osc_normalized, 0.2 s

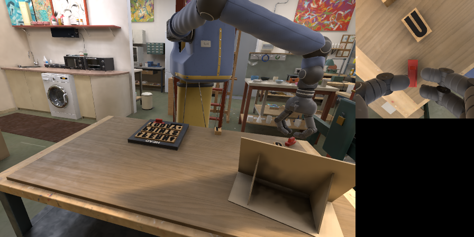R 779 141 940, -1 -1 -100, -96 -29 1, 16, tips 0 -19 158, 15 19 160, -15 19 160. Base. Camera 1319 -522 1266, -90 23 -36, 23 97 3

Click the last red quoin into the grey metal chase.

[0.016, 0.025, -0.011, 0.000, 0.000, 0.000, 0.79, 0.000, 0.000, 0.000, 0.000, 0.000, 0.000, 0.000, 0.000, 0.000, 0.000, 0.000, 0.000]
